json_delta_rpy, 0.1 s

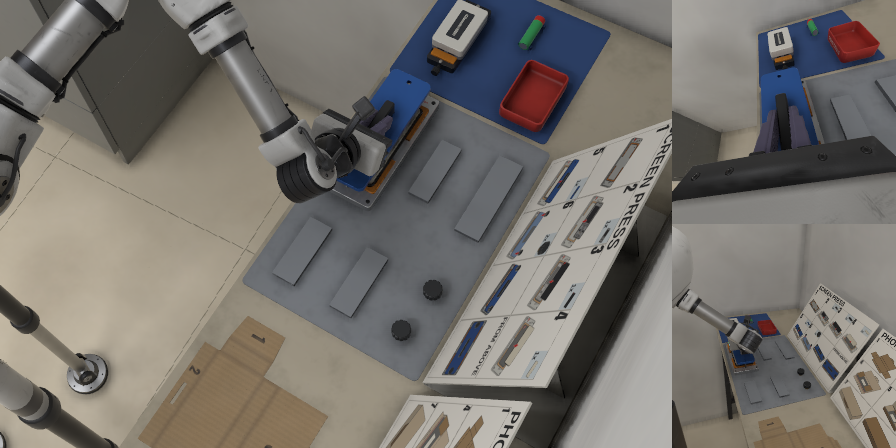R 785 -133 72, 78 32 -54, 38 -93 0, 16. Base. Camera 346 -746 1278, 21 38 -90, 81 -59 -6

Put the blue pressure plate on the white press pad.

{"arm": {"position": {"x": -0.1, "y": 0.1, "z": -1.9}, "grip": 0.08}}
